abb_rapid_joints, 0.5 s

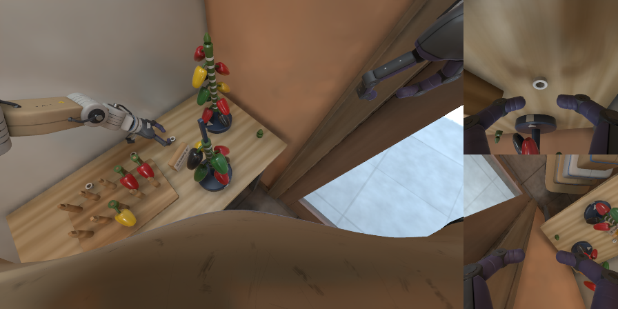R joints 159 44 -117 133 -74 41 84, 287 -280 1218, 15 1 -99, -4 100 0, 39, tips 0 -28 130, 0 27 131. L joints 74 35 -118 64 -24 14 -22, 496 252 820, 25 -42 -87, 86 51 0, 39, tips 0 29 130, 0 -27 130. Torso joints 587. Base. Camera 80 -4 1436, 45 -3 -89, -6 -100 0
T_ROB_R: MoveAbsJ [158.8,43.8,-116.7,133.5,-73.6,41.3,83.7], vmax, fine, tool0;
T_ROB_R: g_MoveTo 39.2;
T_ROB_R: Set_thumb [0.0,-28.4,129.9];
T_ROB_R: Set_index [0.0,27.4,130.8];
T_ROB_L: MoveAbsJ [73.6,34.6,-117.5,64.3,-23.5,14.3,-21.6], vmax, fine, tool0;
T_ROB_L: g_MoveTo 39.4;
T_ROB_L: Set_thumb [0.0,28.6,129.6];
T_ROB_L: Set_index [0.0,-27.4,130.2];
Set_torso [586.9];
Set_base [0.0,0.0,0.0];

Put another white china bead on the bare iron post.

T_ROB_R: g_MoveTo 39.5;
T_ROB_R: Set_thumb [0.0,-28.1,130.4];
T_ROB_R: Set_index [0.0,28.1,130.7];
T_ROB_L: MoveAbsJ [68.7,28.4,-117.5,54.0,-21.4,16.9,-22.3], vmax, fine, tool0;
T_ROB_L: g_MoveTo 39.5;
T_ROB_L: Set_index [0.0,-27.3,130.2];
